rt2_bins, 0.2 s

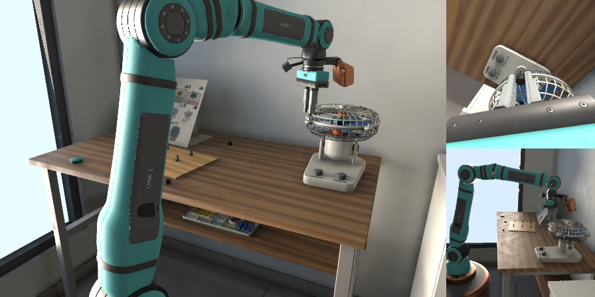R 580 -413 223, -1 0 -100, 90 45 -1, 17. Base. Camera -497 -293 441, 94 14 -32, 14 -99 0

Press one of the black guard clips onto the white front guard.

0 128 128 118 128 128 128 255 128 128 128
